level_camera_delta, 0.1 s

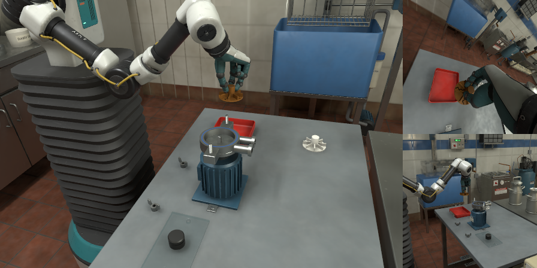R 59 342 785, 0 100 0, 70 0 72, 11, tips 17 35 123, 23 60 124, 3 63 125, -10 43 55, -22 42 51. Base. Camera 552, -3 53 85, 100 6 0

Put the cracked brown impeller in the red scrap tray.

R507535535500491500489t498525489i498491497m502482491r500500500l500500500 B500500500
